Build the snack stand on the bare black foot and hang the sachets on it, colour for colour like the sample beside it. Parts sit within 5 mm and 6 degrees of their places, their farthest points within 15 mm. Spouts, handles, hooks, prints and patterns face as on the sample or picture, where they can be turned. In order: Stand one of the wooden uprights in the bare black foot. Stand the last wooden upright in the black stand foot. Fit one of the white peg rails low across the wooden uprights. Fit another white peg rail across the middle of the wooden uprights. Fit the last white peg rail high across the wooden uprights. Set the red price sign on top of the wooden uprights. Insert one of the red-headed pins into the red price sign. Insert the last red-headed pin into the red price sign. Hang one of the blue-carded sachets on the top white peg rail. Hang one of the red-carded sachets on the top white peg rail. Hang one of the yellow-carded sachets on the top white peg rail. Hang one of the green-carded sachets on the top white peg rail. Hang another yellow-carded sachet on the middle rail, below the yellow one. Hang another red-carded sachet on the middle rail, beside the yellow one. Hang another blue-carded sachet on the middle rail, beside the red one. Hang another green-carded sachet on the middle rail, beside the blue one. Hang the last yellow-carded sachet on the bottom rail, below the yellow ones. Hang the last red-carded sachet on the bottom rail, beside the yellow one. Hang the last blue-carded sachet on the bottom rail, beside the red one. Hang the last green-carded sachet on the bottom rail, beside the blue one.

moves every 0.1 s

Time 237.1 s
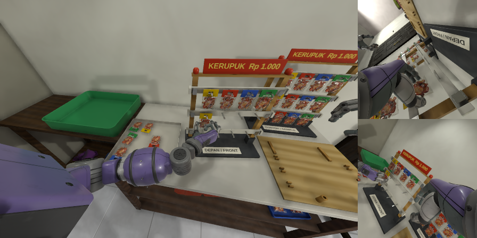C540 R616560315480591537455458579030t515524624i521569625m503569625r488570621e616551215 L530594352501500600400501501050t515486624i524421626m506420625r490459561e431593292 E529540

Lt500503500i500497500
Li500497500r500500501
L500500499r500501503
L500499490r500501504
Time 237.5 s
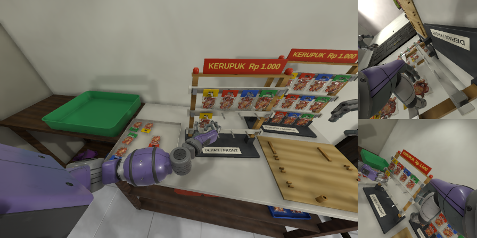C540 R616560315480591537455458579030t515524624i521569625m503569625r488570621e616551215 L530594352501500600400501501055t515488624i524418626m506418625r490459562e431593292 E529540

L499498479r500501504
L497498466500498498500m500499501
L494499460499495494500e500516477
L488503470499489485500e503520469
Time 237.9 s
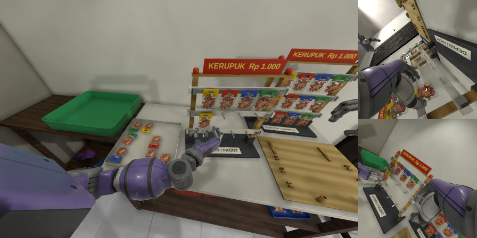C540 R616559315479591537455458579030t515524624i521569625m503569625r488570621e616551215 L528593340499500600400505498056t515489624i524417626m506417626r490460566e431597286 E529540

L481508486498484477500
L478510496498482474500
L478510497499481473500
L478510497499481473500
